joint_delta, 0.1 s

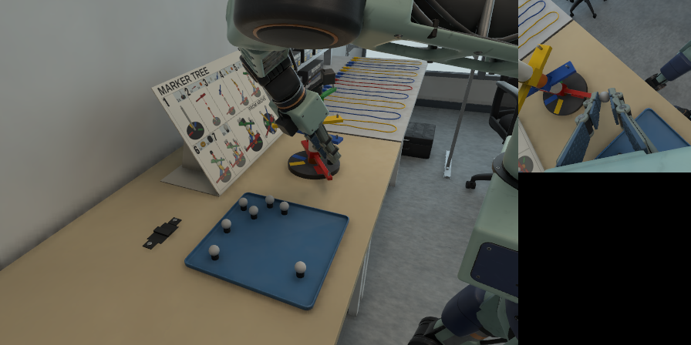R joints -58 73 -72 116 45 52 74, 411 -116 122, -19 -54 -82, -95 31 1, 19. Torso joints 414. Base. Camera 97 516 491, 54 -66 -51, -79 -61 -5

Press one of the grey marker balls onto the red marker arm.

R518500531515522422446492 B500500500
